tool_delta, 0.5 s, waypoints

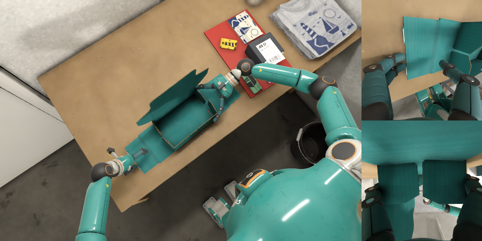R 95 1070 346, -72 44 -54, 60 0 -80, 126, tips 0 -85 139, 12 83 141, -12 86 138. L -171 1078 118, 37 88 31, 68 -48 56, 69, tips 0 45 145, 12 -41 146, -12 -41 146. Base. Camera 1112, 0 97 25, 100 0 0

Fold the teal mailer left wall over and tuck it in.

R502500501500500500500t500518508i500480508m500491505 L505507503497499500506t500500500i500494501m500494501 B500500500
